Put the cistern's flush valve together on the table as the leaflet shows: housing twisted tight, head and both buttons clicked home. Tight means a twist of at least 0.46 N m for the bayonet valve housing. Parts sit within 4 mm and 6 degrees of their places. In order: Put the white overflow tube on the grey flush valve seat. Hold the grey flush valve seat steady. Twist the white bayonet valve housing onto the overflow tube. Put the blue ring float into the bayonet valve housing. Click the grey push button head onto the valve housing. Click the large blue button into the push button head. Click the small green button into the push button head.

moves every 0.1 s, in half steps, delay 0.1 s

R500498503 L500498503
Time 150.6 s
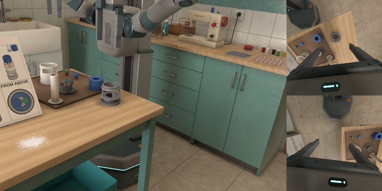C523 R383549614500600500561500421128e338497684 L468557508500600500561500421128e543505546

B500503502
B499510506
B497520512
B495531519
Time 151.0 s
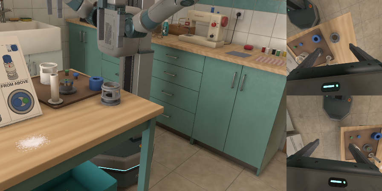C523 R386549610501600500562500422128e341497678 L473557505501600500562499422128e549505544

B493541524
B492548529
B491554533
B490558536
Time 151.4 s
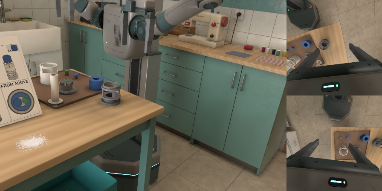C523 R409549589500600500569500427128e357497654 L505557492500600500569500427128e575505538

B489561537
B489563538
B489563538
B490560537
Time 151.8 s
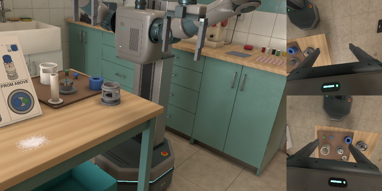C523 R441549564500600500577500436128e382497623 L547558479500600500577500436128e612505532

B491556535
B492551531
B493544527
B494535522
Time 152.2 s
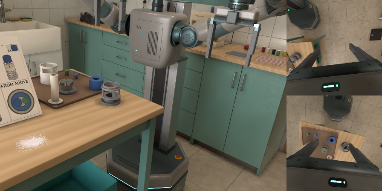C523 R470549546500600500582500443128e404497600 L583558472500600500582500443128e642505531

B496526516
B498516510
hold
hold
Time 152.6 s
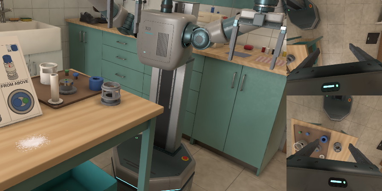C523 R480549541500600500584500446128e412497592 L596558471500600500584500446128e653504532

hold
hold
L506500502
hold
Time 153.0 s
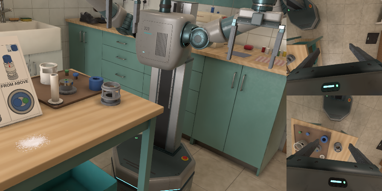C523 R479549541500600500584500446128e413497592 L595557471500600500584500446128e653505532

hold
hold
hold
hold
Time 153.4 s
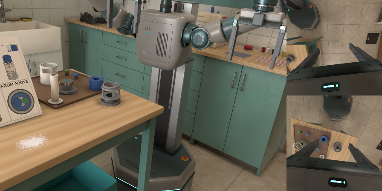C523 R479549541500600500584500446128e413497592 L595557471500600500584500446128e653505532

hold
R497500500500500500460 L501500506
R483506490500502500460 L504516515504494501500
R463514476500506500460 L507536527510486503500
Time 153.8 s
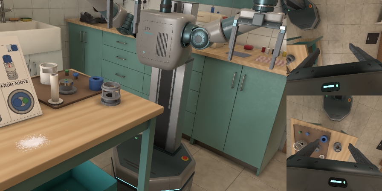C523 R478550540500600500584500446088e412497592 L596559472500600502585501448128e653505532

R440524457500510500461 L514562542518478506500
R423532443500514500500 L519582553523472509500
R412538434500516500500e475538494 L523594561527468510500
R405540430499516502500 L522598562529466508500e546582508
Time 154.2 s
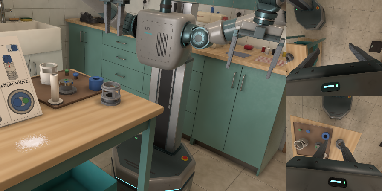C523 R465555530501600501579500439056e408503591 L599573480493599515593512464128e660517532

R403540429497516500500 L520598566529464508500e538558520
R403540429497514500500 L514598566529464508500e533542526
R402540430497516500500 L494596564529464508500
R407538434499514502500 L475588559529468508500
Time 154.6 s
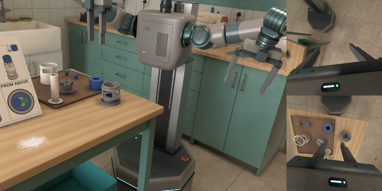C523 R450562519501600501574500433056e405510589 L601588490485595527597520484128e667526536

R433526452499510502500 L474560540521478505500e509536494
L484528523510488503500e507540490
R489502495498502503500 Le507544490
L500498507500500500488e505544489
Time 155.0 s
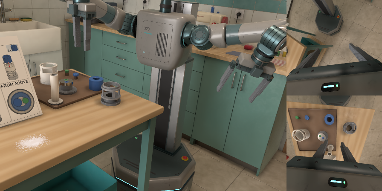C523 R442565512500600501571500430056e404513587 L597596494479592533597523496128e668532536

R479506488499504502500 L476504510506492502500e497556473
R449520461500510500500 L435514515515482506500
R421534439500514500500 L400516517524472507500
R408540429498514499500 L381512516529466508500
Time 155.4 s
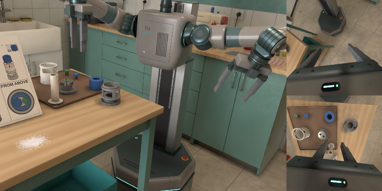C523 R433569505500600501567500426056e405516585 L586598496473588539596526509116e667543530

R407546431497514500500 L375504514529464508500e450674422
R412550437497514500500 L375500514527464510500e436650427
R433552452499512502500 L372498514527466510500
R457550471 L370498513529466511500
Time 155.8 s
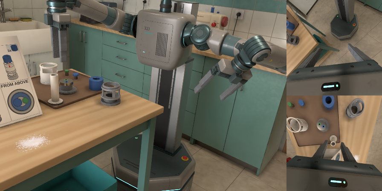C523 R421577495501600501562500421056e408523579 L567599498461580545591527531116e658569518

R479540488 L370498510529464511500
R492522497 L373498510529464511500
L373498510527464510500
L373498510527464510500
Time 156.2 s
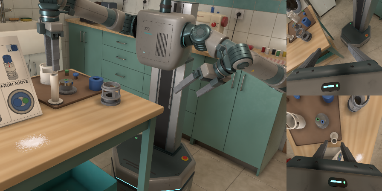C523 R418582494500600500561500420056e408526578 L542599499446568549579523556116e647582510

L372498507529462511500
L372498507529462511500
L372498504528462513500
L373498505526464511500
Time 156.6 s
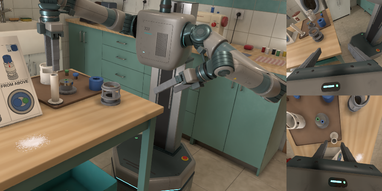C523 R418582493500600500561500420056e407526578 L523599500433558547566517573116e638591506

L374500504527464510500
L374500504527464510500
L377506503527464510500
L383516502525464510500
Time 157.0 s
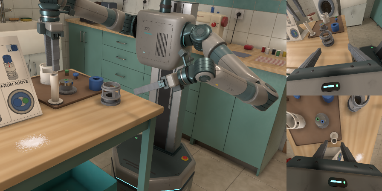C523 R418582493500600500561500420056e408526578 L501600501422547541549506587116e627600503

L410530502519472508500
L443542501
L473540500
hold
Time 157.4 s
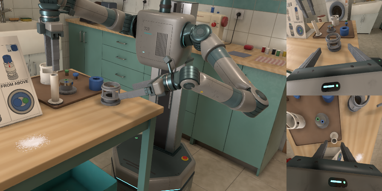C523 R418582493500600500561500420056e408526578 L489607501416541535538500593116e621607504

hold
hold
hold
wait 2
R498498506
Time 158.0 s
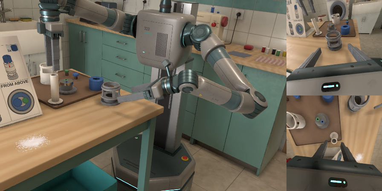C523 R418582493500600500561500420056e408526578 L489607501415541534538500593116e621607504

L499496504
hold
R501496506
L500498503
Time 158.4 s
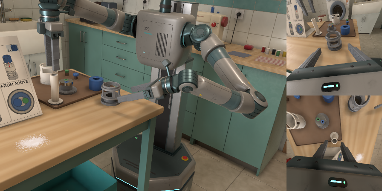C523 R418582494500600500561500420056e407526578 L489607501415541534538500593116e621607504

hold
hold
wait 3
R500520503 L483510510
R502544504 L464522519
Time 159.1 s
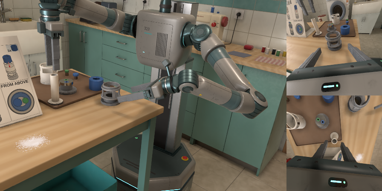C523 R418582494500600500561500420056e407526578 L488607501415541534538500593116e621607504

R499566504 L447526526
R498576503e488538496 L439524527
R499570504e490534497 L436518528
R500556503 L436514528
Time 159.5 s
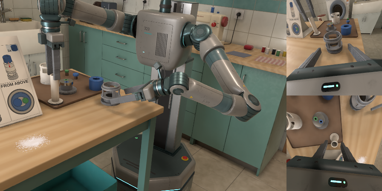C523 R418595494500600500561500420056e404532578 L478612505415541534538500593116e613612503

R502536504 L441512527
R500516503 L449510523
L467506516
hold
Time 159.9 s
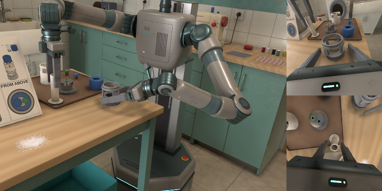C523 R418599494500600500561500420056e404534578 L469614509415541534538500593116e605615502

hold
R500498503499500502460 L500496503500500500460
R500498503499500502460 L500496503500500500460
R500498503500500500461 L500498503500500500460
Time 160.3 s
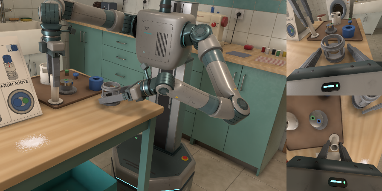C523 R418599494500600500561500420029e403534578 L469614509415541534538500593083e604615502

L499498502500500500460
L499498502500500500490
L499498502500500500490
L500498503500500500490
hold
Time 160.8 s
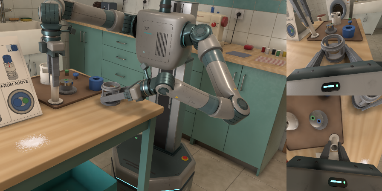C523 R418599494500600500561500420029e404534578 L469614509415541534538500593083e604615502

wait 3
R500472503
R505444503
R523410509
R548396515
R580408523
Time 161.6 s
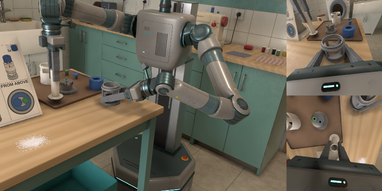C523 R420590495500600500561500420029e406528579 L469614509415541534538500593083e604615502

R607430529
R623452534
R630464534e531464490
R635468535
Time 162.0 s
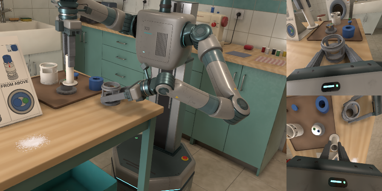C523 R441577500499600500561500420029e410520578 L469614509415541534538500593083e604615502

R635470535
R634470536
R625474535
R600492529
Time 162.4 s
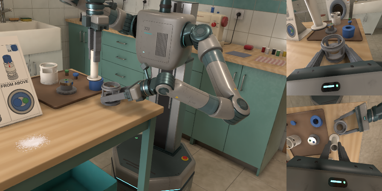C523 R464572505499600500561500420029e417514575 L469614509415541534538500593083e604615502

R566510520
R533514512
hold
hold
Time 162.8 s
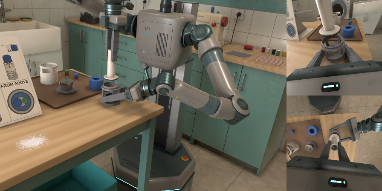C523 R473574507500600500561500420029e420514573 L469614509415541534538500593083e604615502

hold
hold
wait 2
R500514503
R499530502
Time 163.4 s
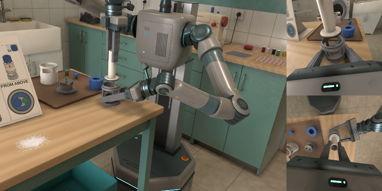C523 R473575507500600500561500420029e420514573 L469614509415541534538500593083e604615502

R499538502
R499538502
R500538503e493518495
R500544503e493520495
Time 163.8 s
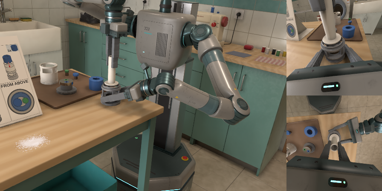C523 R473582507500600500561500420029e418518572 L469614509415541534538500593083e604615502

R499548504
R498550503
R499542502
R499532502
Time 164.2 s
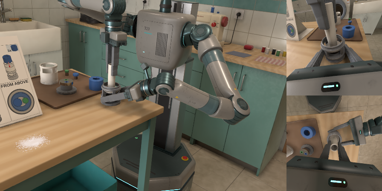C523 R473590507500600500561500420029e417522571 L469614509415541534538500593083e604615502

R499518504
hold
hold
hold
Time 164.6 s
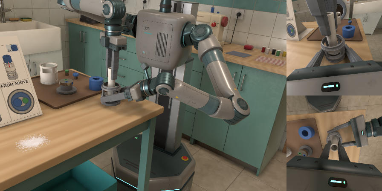C523 R473592507500600500561500420029e417523571 L469614509415541534538500593083e604615502

R499500502500500500517
hold
R500500503
hold
R500486503
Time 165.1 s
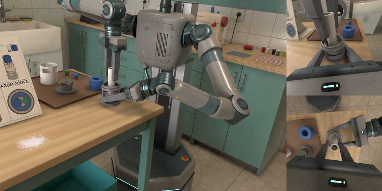C523 R473593507500600500561500421046e417523571 L469614509415541534538500593083e604615502

R499464502
R498434503
R493406507
R474406519500500500540
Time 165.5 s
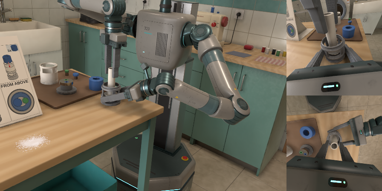C523 R473586507500600500561500420046e418519572 L469614509415541534538500593083e604615502

R440432536500500500540
R410470554500500500540e433488563
R393496561e419504572
R386512564e415514577 L498498503
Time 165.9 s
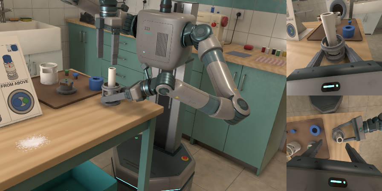C523 R460576514500600500561500420106e408515582 L469614509415541534538500593083e604615502

R387518565e420520578
R387520565
R387520565
R387520565
